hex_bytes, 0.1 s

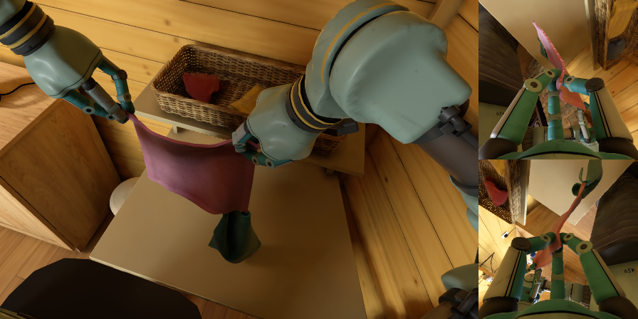R 39 329 279, -32 88 34, -37 22 -90, 0, tips 0 -12 146, 5 3 149, -4 1 148. L -163 329 341, 46 88 10, 23 -23 94, 4, tips 0 9 144, 11 4 149, 8 -5 144. Base. Camera 874, 6 79 61, 100 -7 0

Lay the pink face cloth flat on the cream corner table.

8008008008008008009878008008008008008008008008008008008008008008009BD800800800800800800800800800800800800
